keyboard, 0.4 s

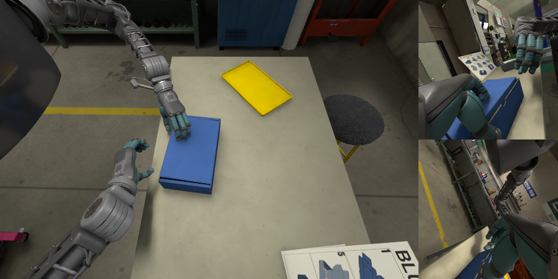R -205 539 240, 30 81 50, -43 -35 83, 56, tips 12 11 124, 21 82 126, 4 82 125, -13 83 122. L -135 576 361, 1 88 -47, -61 38 69, 68, tips 15 -5 125, 21 -87 125, 4 -90 125, -13 -89 121. Base. Camera 667, -2 87 50, 100 2 0

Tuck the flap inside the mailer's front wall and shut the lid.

R> a9 r20 s53 i1 e5 j7 x1 L> a1 f5 x3 middle 0 1 0
